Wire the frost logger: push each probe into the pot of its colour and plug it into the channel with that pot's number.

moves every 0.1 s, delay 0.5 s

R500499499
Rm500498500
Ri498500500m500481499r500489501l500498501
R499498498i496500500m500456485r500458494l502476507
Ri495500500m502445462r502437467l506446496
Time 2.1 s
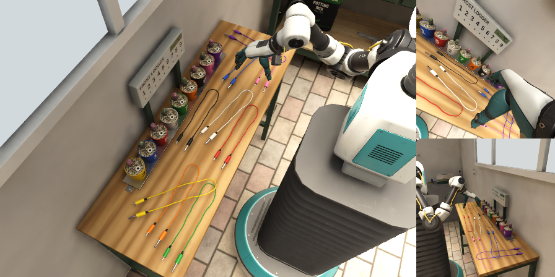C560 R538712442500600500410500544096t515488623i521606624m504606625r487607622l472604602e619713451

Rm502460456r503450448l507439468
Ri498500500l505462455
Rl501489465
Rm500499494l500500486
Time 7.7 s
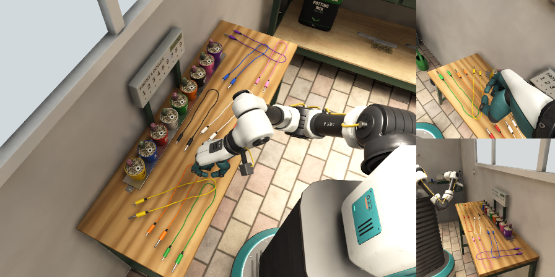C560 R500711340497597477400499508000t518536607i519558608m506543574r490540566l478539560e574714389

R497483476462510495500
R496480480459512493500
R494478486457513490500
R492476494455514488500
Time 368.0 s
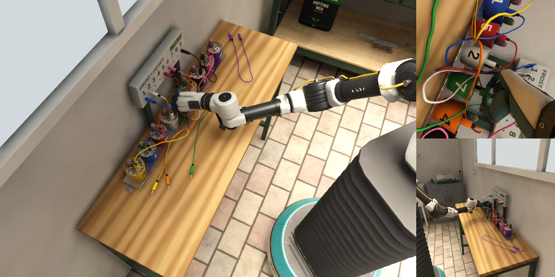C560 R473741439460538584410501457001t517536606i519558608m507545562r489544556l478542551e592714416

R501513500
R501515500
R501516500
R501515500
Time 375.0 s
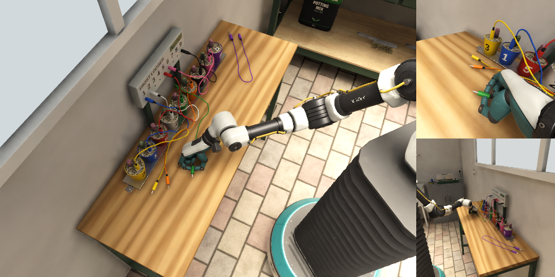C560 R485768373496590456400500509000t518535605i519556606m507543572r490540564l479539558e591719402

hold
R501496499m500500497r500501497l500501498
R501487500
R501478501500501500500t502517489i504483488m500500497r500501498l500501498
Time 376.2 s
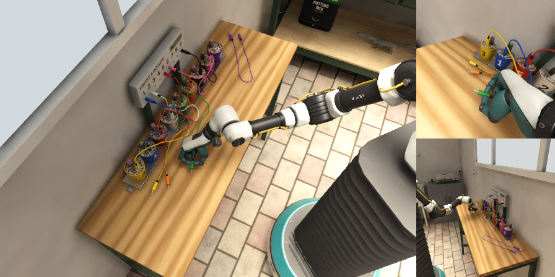C560 R486757376494590456401501517000t518536606i519556608m507545562r490542556l478542550e593718409

R508469532496528495500t502516491i504484490
R508470532497528495500t502518489i504483488
R507470532497528495500t502519488i504481487
R507470532496527495500
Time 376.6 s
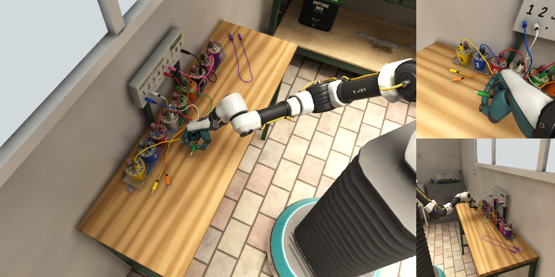C560 R488746389484588456413509549000t518535606i519556608m507545562r489543555l478542551e595713420

R506470532496527495500
R506470531497527495500
R506473527497524495500
R506476523498520496500
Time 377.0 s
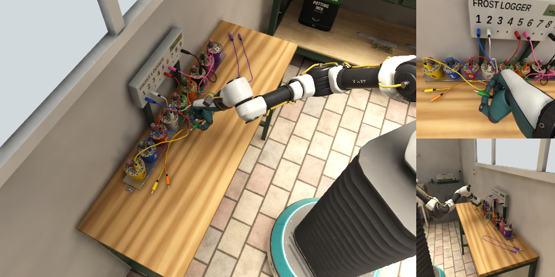C560 R490733403472587460441517579000t518536606i519556608m507545562r489543555l478542551e594704430

R505482518498516497500t502518489i504483488
R503488510499510498500t501514492i503486491m500500499
R501494504t501509495i502490494r500501499l500500499
Rt501508495i502491494
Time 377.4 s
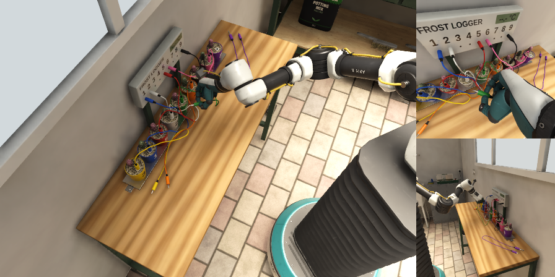C560 R492722417464588468476525594000t518536606i519556608m507546562r489543555l478542551e589692438

R500499499500500500500l501500500
Rm500500501r500500501
hold
B503502497
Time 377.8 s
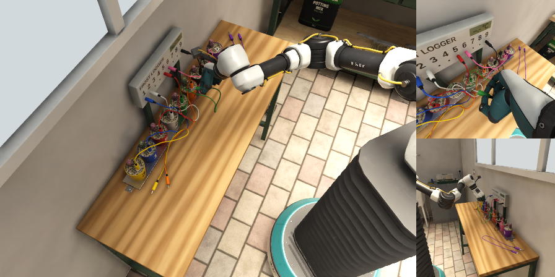C560 R494715424461588473496527596000t518535606i519556608m507546562r489543555l478542551e587688439

R501498498 B510505489
B518509480
B526512472
B532515465
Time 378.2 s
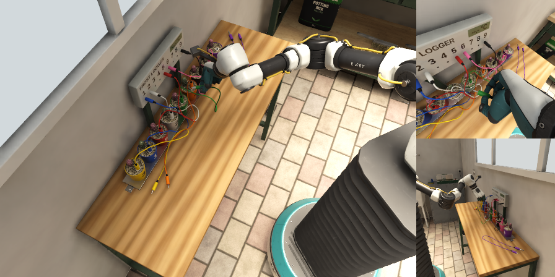C560 R494716424461588473497528596001t518535606i519555607m507545562r490544555l478543550e587688439

B538518458
B543520452
B547521449
B548522447
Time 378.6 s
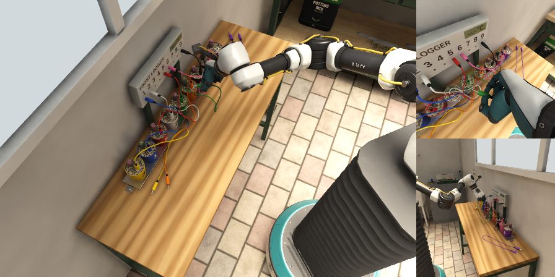C560 R495715427460588475501528596001t518535606i519555607m507546562r490544556l478542550e588688436

B549522446
R500499500 B548522447
B547521449
B543520452
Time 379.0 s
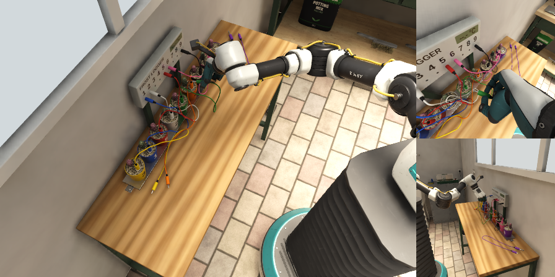C560 R494715432457588481514528595001t518535606i519555607m507546562r490544556l478542550e588688429

B538518457
B532515465
B526512472
B518508479
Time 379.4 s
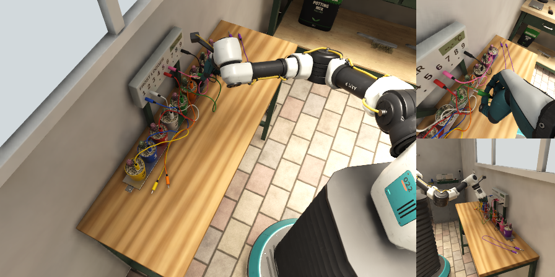C560 R495716438455588488529527592001t518535606i519555607m507546562r490544556l478542550e588687421

B510505488
hold
hold
hold
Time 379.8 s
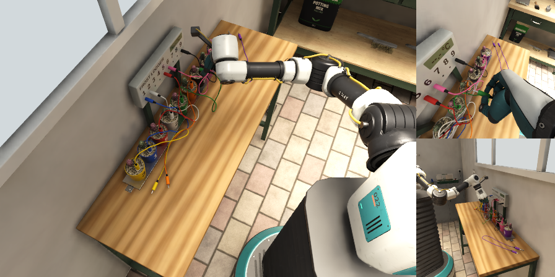C560 R496716443454588493540527587001t518535606i519555607m507546562r490544556l478542550e588687415

hold
hold
hold
hold
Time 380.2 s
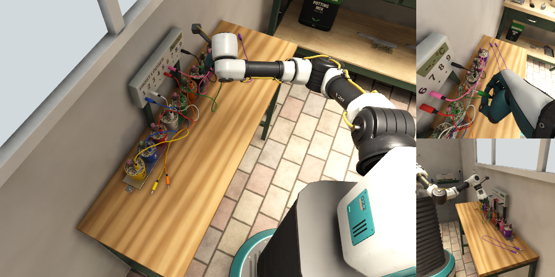C560 R497716445453588495543528586001t518535606i519555607m507546562r490544556l478542550e588687415

hold
hold
R491502500500500499500
R481505501499501498500
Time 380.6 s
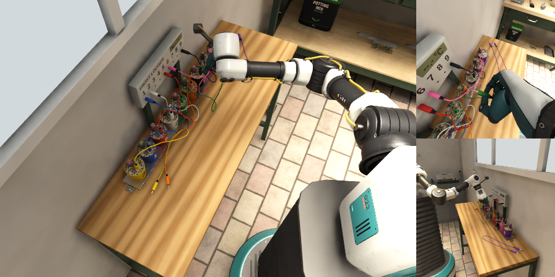C560 R498716445453588495543528586001t518535606i519555607m507546562r490544556l478542550e587688414

R471507505t501510495i502490494
R465505511t501512494i503489493
R467503512t501514492i503487491
R473501511t501516491i503485490
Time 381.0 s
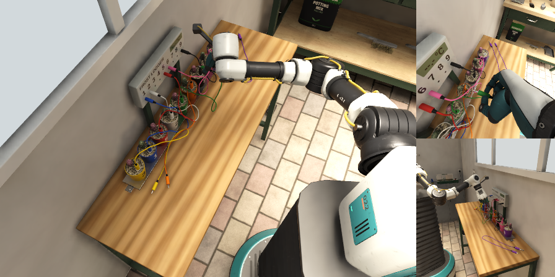C560 R497716445454588495543527586001t518535606i519555607m507546562r490544556l478542550e584691412

R480501509501500500500t502518490i504483488
R485500507t502520488i504482486
R492499503
Rt501516491i503485489
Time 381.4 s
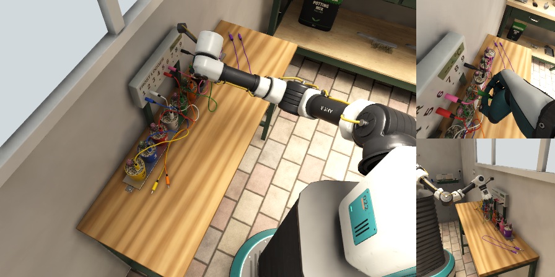C560 R482719450455589494544528585001t518535606i519555607m507546562r490544556l478542550e563699399

R501498499t501511495i502489493m500500499r500500499
Rt501508497i502491495
Rt501508496
R501498499m500500501
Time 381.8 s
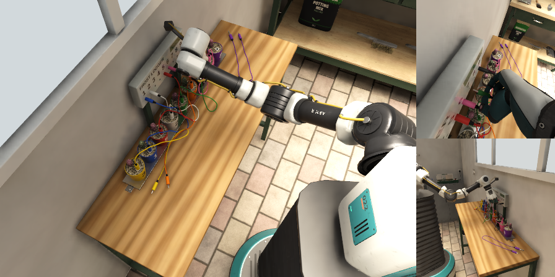C560 R476720453455589494544528586000t518535606i519555607m507546562r490544556l478542550e553697394

hold
hold
R501498499499500498500
R502498500498500496500
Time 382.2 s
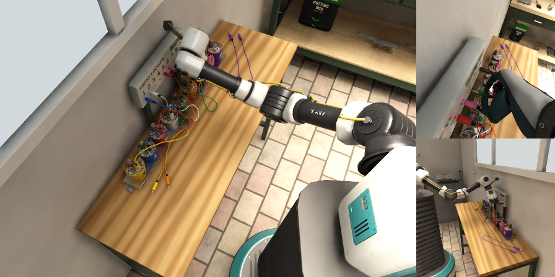C560 R476720453455589494544527586001t518535606i522555608m507546562r490544555l478542550e553697394

R502498500498500495500
R502498500498500495500
R502497499498500496500t502509495
hold
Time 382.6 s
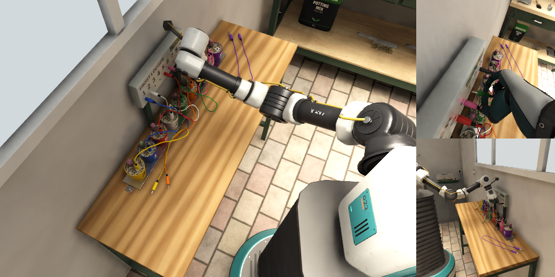C560 R476720453456590494544527586001t518535606i522555608m507546563r490544555l478542550e552697394

R501498499
hold
hold
R500499498495502504500
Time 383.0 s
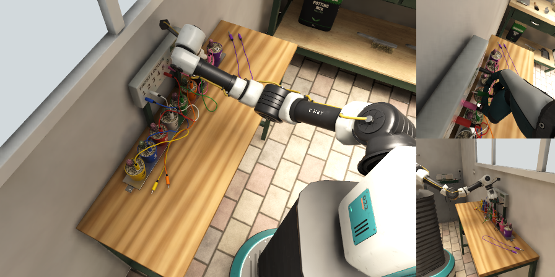C560 R477720453463592491546527585001t518535606i522555608m507546563r490544555l478542550e548694393

R500501498490504509500
R500501499488506511500t503511494i499490493
R500501500488505510500
R499499500493503507500t503510495i499491494
R498498500
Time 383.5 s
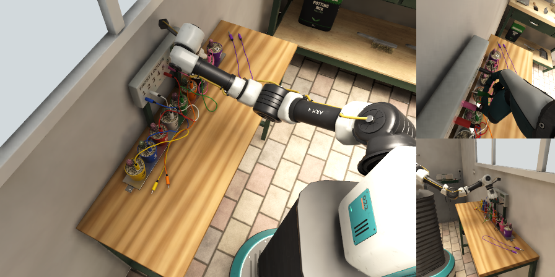C560 R477720453462592490546528584001t518535606i522555608m507546563r490544555l478542550e548694393

R497498499t500510495i499491495
R497497500500500500500
R499497500
hold
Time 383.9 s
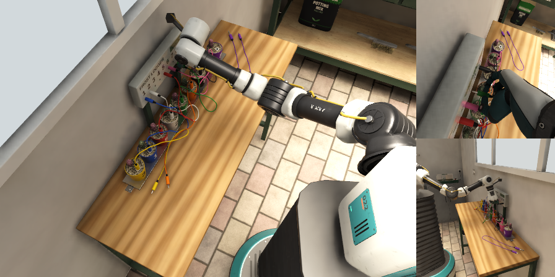C560 R476721453449583479546548575001t518535606i522555607m507546563r490544555l478542550e553692398

R501496499t502512493i500488493
Rt502510495i500490495
R500496498t502511494i500489494
R500495498t502513493i500488493
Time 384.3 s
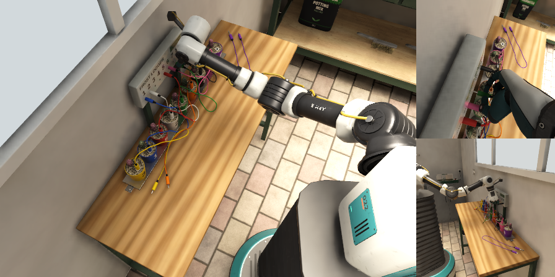C560 R474721453448582478546549574001t517535606i521555608m507546563r490544555l478542550e551691398

Rt502510495i501490495
R501496499i501490494
Rt502512494i501488493
Ri502489493
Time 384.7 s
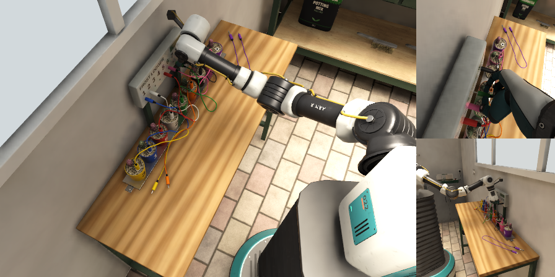C560 R474720453448582478546549574001t517535606i520555608m507546563r490544555l478542550e551691398

Rt502510495i502490494
hold
Rt501511494i502489493
R500498500500499500500t502512494
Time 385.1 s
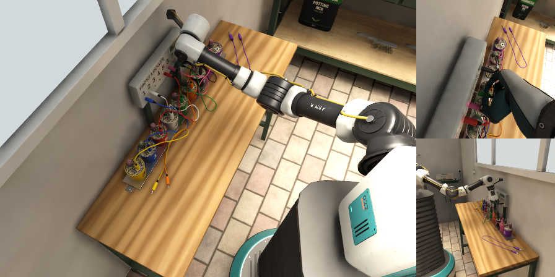C560 R474719453448582478546549574001t517535606i519555608m507546563r490544555l478542550e550691398

R499498501500498501500t502513493i502487492
R497496501t502516491i498485489
R497496501t503518490i500482486
R497498500t504515491i503485489
R497498500t505517490i504482487
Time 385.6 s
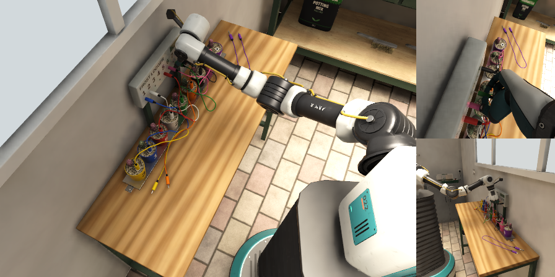C560 R474719453448583478546549574001t517535606i522556609m507546563r490544555l478542550e550691398

R496498499t505520488i504480485
R495498499t506522486i505479483
R495498500t506524484i505477481
R494497500
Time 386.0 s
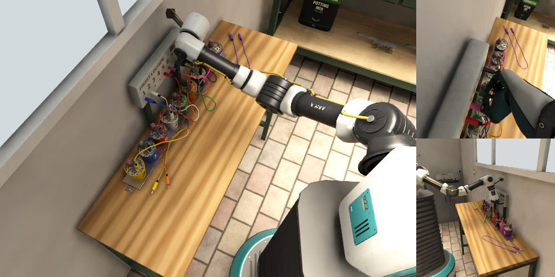C560 R473719454447582477545549575000t515536606i519556608m507546563r490544555l478542550e549690397

R493498501i506477481
R491498502
R490497502
R489498502
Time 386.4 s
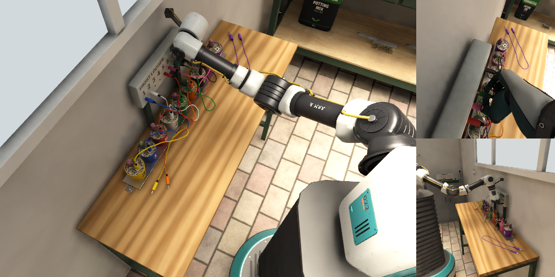C560 R472719454448582477545549575000t515536606i519556608m507546563r490544555l478542550e548689397

hold
hold
hold
R491497501
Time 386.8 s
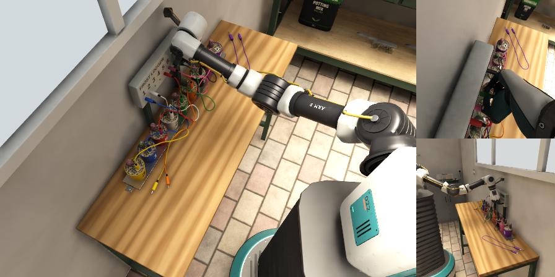C560 R471719455448582477545549574000t513536605i519556608m507546563r490544555l478542550e545687396

R489497502
hold
R490498502501499501500
hold
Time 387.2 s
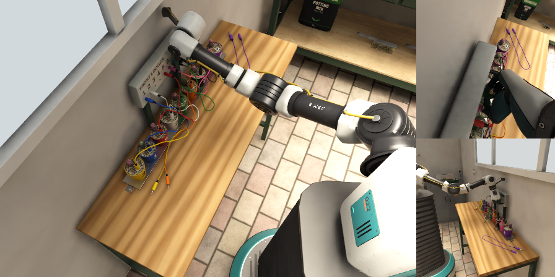C560 R470719455448582478545549574000t513536605i519556608m507546563r490544555l478542550e544686395

hold
R496498501t507518489i504482487
R500498500500500500500t503506497i502493496
R500498499t500499500i500501500
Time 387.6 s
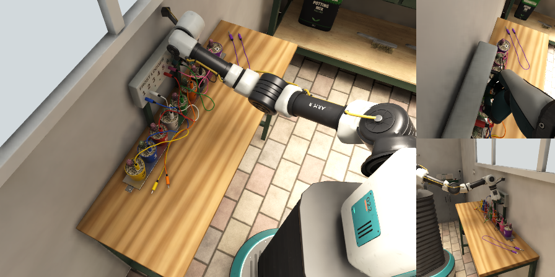C560 R470719455448582477545549574000t511537605i518556608m507546563r490544555l478542550e542685395

Rt500497500i499503500
Rt500494502i499505500
R501499498t503491501i498510499m500499505r500498504l500498503
R507499496t505494501i499511499m500498507r500499503l501497504
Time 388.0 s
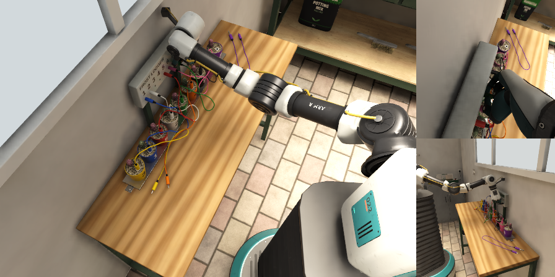C560 R470719455448582478545549575000t511536605i519556608m507546563r490544555l478542550e544686395

R514498494t505498500i499510499m500498507r500499505l500498504
R519498494t503501500i499508500m499500506r500499503l501498504
R521497495m499500505r500497504l501499505
R523495494t501501500r500498504
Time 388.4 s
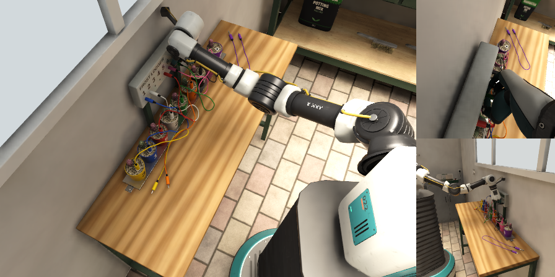C560 R469719455448582478545549575008t512530606i518560608m507545564r490543556l478542551e544686395

R526493492i500502501r500499504
R532492488i500500501r500500502
R536493483500499500500i500496501r500500502l500500501
R533496476499493500500i500495500
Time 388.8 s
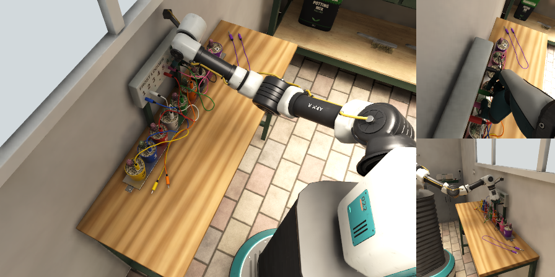C560 R473719453448582478545549575012t516528606i517567607m506544572r490541561l479539556e552691398

R526499470498486500500
R516502465497480500500
R506505463496476500500
R499507462497474501500
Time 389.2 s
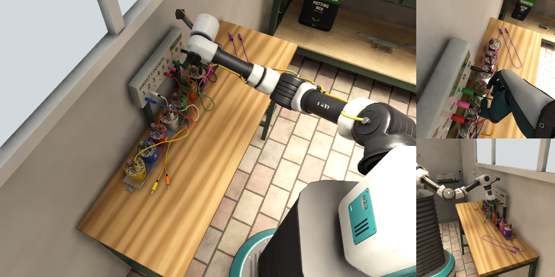C560 R485717450448582479545548575013t517529606i517570608m506543574r490540565l479539559e571692408

R496507463498473502500
R495508464499472503500
R494508465499473503500
R493510465500473504500
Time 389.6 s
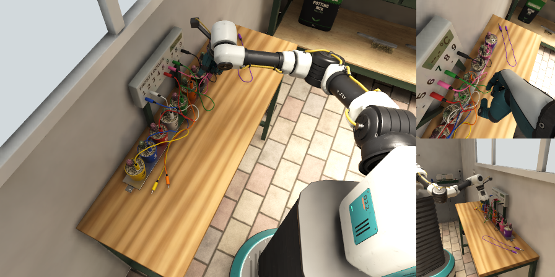C560 R494718437453582466528550582011t517529606i517566608m506543574r490540566l479539560e590678419

R491511465501474505500
R489513465501474506500
R487514465502474507500
R486516466503474508500
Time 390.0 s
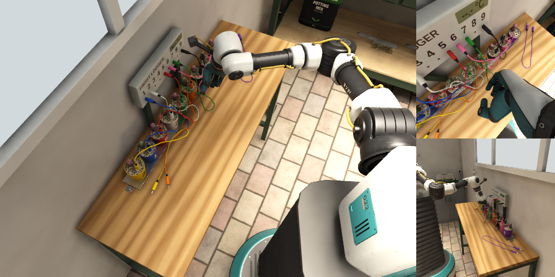C560 R493721421468580449493552585011t517529606i517566608m506543574r490540566l479539560e593677419

R485518466503474509500
R484520468504475509500
R482521468505476510500
R480522468505476511500
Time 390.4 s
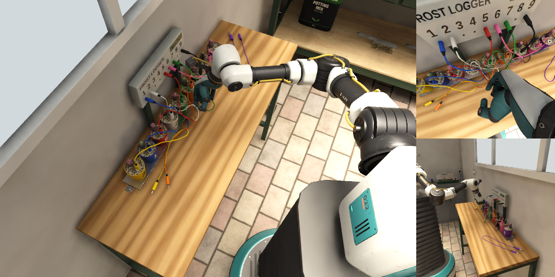C560 R490727407484578440458549576011t517529606i517566608m506543574r490540566l479539560e589693411

R480524468506477511500
R479526469507477512500
R477526469507477513500
R478525471507479513500
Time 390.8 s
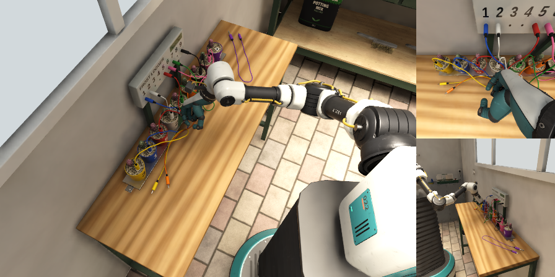C560 R484735393496580440427539556011t517529606i517566608m506543574r490540566l479539560e582709397

R480524473507482513500
R484520479506485511500
R488515483505489508500
R492508490503493505500
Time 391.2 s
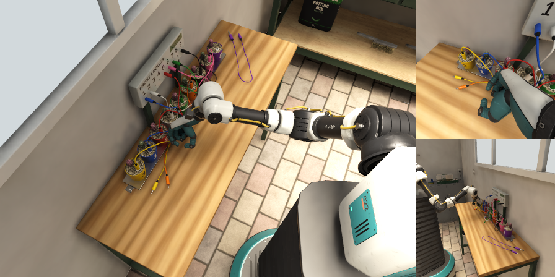C560 R475746380502585447407521530011t517529606i517566608m506543574r490540566l479539560e574718381

hold
hold
R502498499
hold
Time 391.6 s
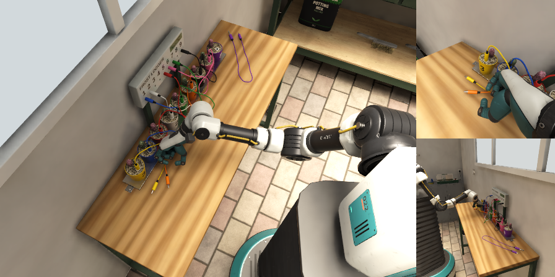C560 R467757370500589455400504506011t517529606i517566608m506543574r490540566l479539560e568722371

R499501494
R495506488500500501500
R495510486500501501500
R497512488
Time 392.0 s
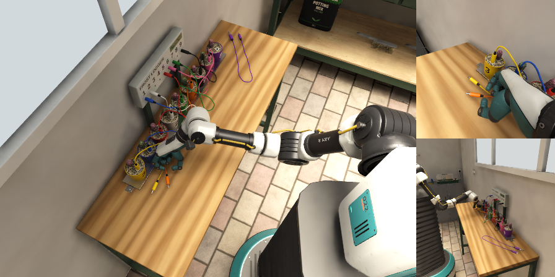C560 R465758369499590456400500502011t517529606i517566608m506543574r490540566l479539560e567722370

R499512492
R500512495
R501510497
R501509498
